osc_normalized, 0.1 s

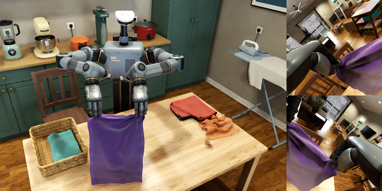R 756 -83 1232, 23 5 -97, 95 19 23, 0, tips 17 36 124, 24 53 125, 6 51 125, -13 48 121. L 752 109 1230, 23 3 -97, -96 -13 -24, 0, tips 16 -36 124, 24 -52 125, 6 -53 125, -13 -48 121. Base. Camera 1690 103 1915, -85 3 -53, 1 100 3

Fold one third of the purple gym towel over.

[-0.077, 0.002, -0.054, -0.001, 0.012, -0.001, 1.00, 0.000, 0.000, 0.000, 0.000, 0.000, 0.000, 0.000, 0.000, 0.000, 0.000, 0.000, 0.000, -0.077, 0.001, -0.047, -0.004, 0.012, -0.001, 1.00, 0.000, 0.000, 0.000, 0.000, 0.000, 0.000, 0.000, 0.000, 0.000, 0.000, 0.000, 0.000, 0.000, 0.000, 0.000]
